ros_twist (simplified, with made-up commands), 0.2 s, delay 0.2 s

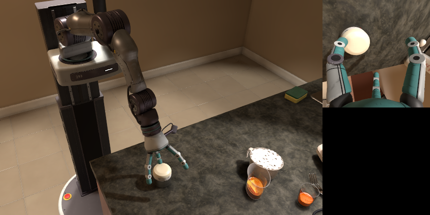R 575 105 1006, 46 9 -88, 88 -21 43, 119, tips 0 -67 123, 59 34 123, -59 34 123. Camera 1091 -188 1696, -70 38 -60, 47 88 1

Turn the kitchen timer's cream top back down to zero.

twist: {linear: {x: -0.018, y: 0.058, z: -0.001}, angular: {x: -0.57, y: -0.15, z: 1.18}}
gripper: {position: 0.119}
thumb: {thumb_x: 0.000, thumb_y: -0.006, thumb_z: 0.001}
index: {index_x: 0.000, index_y: 0.000, index_z: 0.000}
middle: {middle_x: 0.000, middle_y: 0.000, middle_z: 0.000}
